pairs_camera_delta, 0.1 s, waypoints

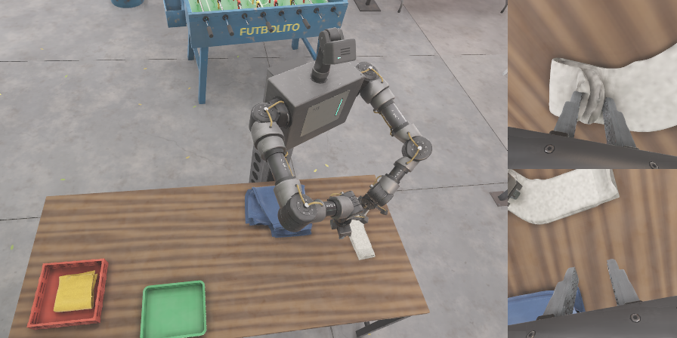R 373 272 1404, 14 54 83, 13 82 -56, 40. L 530 205 1627, 1 36 93, -70 67 -25, 30. Base. Camera 2239, 8 -57 -82

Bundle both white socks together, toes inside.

L: position x=-9 y=+6 z=-7 rotation rx=-1.5 ry=-1.4 rz=+0.7 | base forward=+0 left=+0 turn_left=+0.0
